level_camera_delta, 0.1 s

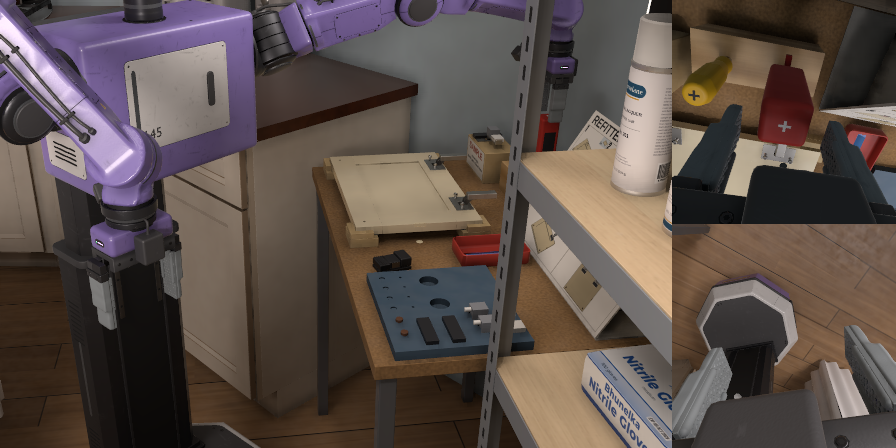R -258 568 916, 0 100 0, -67 0 -74, 94. L 458 531 1640, 0 100 0, 17 0 -99, 66. Base. Camera 1548, 0 44 90, 100 -1 0

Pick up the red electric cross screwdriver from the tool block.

R500500500 L502540499500500500500 B500500500
